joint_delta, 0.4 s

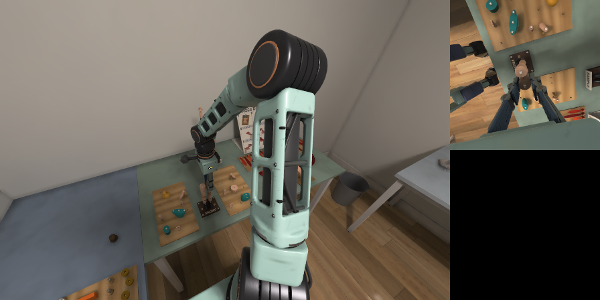R joints 34 30 36 117 -27 41 -71, 458 -30 169, 1 0 -100, 100 0 1, 26. Torso joints 360. Base. Camera -3 100 766, 70 -32 -64, -41 -91 0

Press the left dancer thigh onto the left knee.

R493509492503491488508474
